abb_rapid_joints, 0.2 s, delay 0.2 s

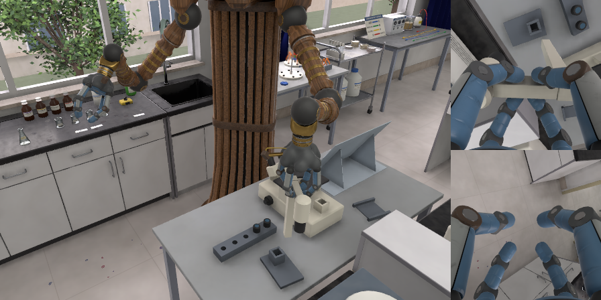R joints -86 -40 104 133 30 -91 109, 623 -521 468, 67 -21 -71, -20 -98 10, 50, tips 0 -35 179, 35 0 179, 0 35 179, -35 0 179. L joints 32 54 -46 75 38 -112 79, 810 329 365, 1 1 -100, -46 -89 -1, 28, tips 0 25 178, 21 5 176, -4 -23 177, -22 -5 176. Torso joints 581. Base. Camera 1736 310 1073, -83 -19 -52, -22 98 -2
T_ROB_R: MoveAbsJ [-86.3,-40.5,104.4,133.3,29.5,-90.8,109.3], vmax, fine, tool0;
T_ROB_R: g_MoveTo 50.3;
T_ROB_R: Set_thumb [0.0,-34.9,178.9];
T_ROB_R: Set_index [35.0,0.0,178.5];
T_ROB_R: Set_middle [0.0,35.1,178.5];
T_ROB_R: Set_ring [-34.8,0.0,178.6];
T_ROB_L: MoveAbsJ [32.0,53.9,-45.6,75.1,38.1,-112.4,79.0], vmax, fine, tool0;
T_ROB_L: g_MoveTo 27.7;
T_ROB_L: Set_thumb [0.0,24.7,177.9];
T_ROB_L: Set_index [20.9,4.6,175.6];
T_ROB_L: Set_middle [-4.5,-22.6,176.6];
T_ROB_L: Set_ring [-22.2,-5.3,176.2];
Set_torso [581.1];
Set_base [0.0,0.0,0.0];

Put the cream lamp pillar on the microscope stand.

T_ROB_R: MoveAbsJ [-86.3,-40.4,104.3,133.2,29.3,-90.7,109.3], vmax, fine, tool0;
T_ROB_R: g_MoveTo 50.0;
T_ROB_R: Set_index [35.2,0.0,178.5];
T_ROB_R: Set_ring [-34.4,0.0,179.4];
T_ROB_L: MoveAbsJ [47.4,55.6,-60.4,92.7,52.7,-115.5,47.2], vmax, fine, tool0;
T_ROB_L: g_MoveTo 12.8;
T_ROB_L: Set_thumb [-1.0,4.7,166.9];
T_ROB_L: Set_index [3.0,-12.5,164.6];
T_ROB_L: Set_middle [10.1,-0.7,163.6];
T_ROB_L: Set_ring [-1.1,14.6,163.2];
Set_torso [582.2];
Set_base [0.0,-0.1,0.0];
